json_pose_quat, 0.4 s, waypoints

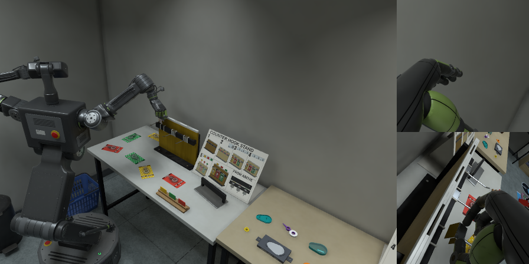R 428 -455 1028, -1 2 -100, -53 -85 -1, 12, tips 17 28 107, 18 64 108, 6 45 62, -10 42 56, -22 41 51. L 428 331 1272, 83 -22 -51, -43 -83 -35, 96, tips 15 12 123, 21 -106 124, 4 -106 125, -13 -107 122, -28 -104 102. Base. Camera -1150 -951 1829, 87 13 -47, 18 -98 5
{"right": {"position": [0.428, -0.455, 1.028], "rotation": [0.006, -0.961, 0.277, 0.007], "gripper": 0.012, "thumb": [0.017, 0.028, 0.107], "index": [0.018, 0.064, 0.108], "middle": [0.006, 0.045, 0.062], "ring": [-0.010, 0.042, 0.056], "little": [-0.022, 0.041, 0.051]}, "left": {"position": [0.428, 0.331, 1.272], "rotation": [0.038, -0.820, 0.285, -0.495], "gripper": 0.096, "thumb": [0.015, 0.012, 0.123], "index": [0.021, -0.106, 0.124], "middle": [0.004, -0.106, 0.125], "ring": [-0.013, -0.107, 0.122], "little": [-0.028, -0.104, 0.102]}, "base": [0.000, 0.000, 0.000]}

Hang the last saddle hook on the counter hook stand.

{"right": {"position": [0.435, -0.453, 1.023], "rotation": [0.001, -0.963, 0.269, -0.005], "gripper": 0.000, "thumb": [0.017, 0.033, 0.105], "index": [0.019, 0.058, 0.105], "ring": [-0.010, 0.041, 0.057], "little": [-0.021, 0.041, 0.052]}, "left": {"position": [0.427, 0.331, 1.273], "rotation": [0.039, -0.820, 0.286, -0.495]}}
